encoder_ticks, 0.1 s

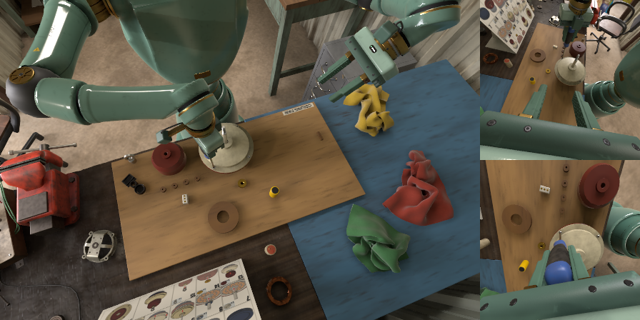R joints 104 23 -94 97 128 -106 -1, 485 -69 216, 1 -1 -100, -95 -31 0, 29. L joints 85 57 -51 92 156 -109 -15, 500 237 360, -1 -71 -70, -100 1 0, 45. Torso joints 290. Base. Camera 770 -78 801, -36 13 -93, 34 94 0
3236,2308,978,3150,3501,839,2041,29,3012,2698,1467,3096,3820,802,1873,45,290,0,0,2048

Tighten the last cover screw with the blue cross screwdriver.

3277,2310,919,3163,3500,910,2324,19,3013,2697,1467,3094,3821,801,1873,45,290,0,0,2048
